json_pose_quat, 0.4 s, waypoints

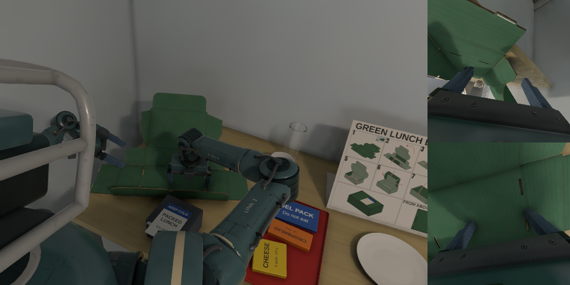R 553 -213 16, 19 0 -98, 0 -100 0, 110. L 632 28 58, 17 -73 -66, 97 23 1, 104. Base. Camera -162 -225 719, 80 -6 -59, -1 -100 9
{"right": {"position": [0.553, -0.213, 0.016], "rotation": [0.000, 0.995, -0.001, 0.097], "gripper": 0.110}, "left": {"position": [0.632, 0.028, 0.058], "rotation": [0.325, 0.568, 0.712, -0.254], "gripper": 0.104}, "base": [0.000, 0.000, 0.000]}

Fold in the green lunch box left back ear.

{"right": {"position": [0.551, -0.220, 0.000], "rotation": [0.004, 0.996, -0.003, 0.090]}, "left": {"position": [0.615, 0.002, 0.042], "rotation": [0.321, 0.568, 0.714, -0.254], "gripper": 0.110}}
